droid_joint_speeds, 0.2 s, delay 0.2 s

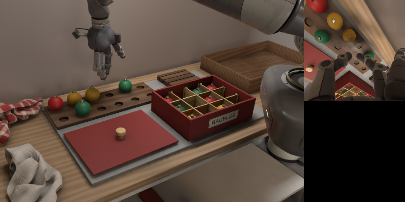R joints -5 67 -55 74 31 74 18, 663 -310 139, -1 -9 -100, -3 -100 9, 12, tips 0 -19 176, 30 122 159, 0 16 178, -30 122 159. Torso joints 816. Base. Camera 308 712 628, 15 -86 -49, -98 -19 3

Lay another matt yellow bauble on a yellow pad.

[0.04, 0.14, 0.03, -0.24, 0.00, 0.05, 0.13, 0.92, 0.000, 0.000, 0.000, 0.000, 0.000, 0.000, 0.000, 0.000, 0.000, 0.000, 0.000, 0.000, 0.000, 0.000, 0.000, 0.00]
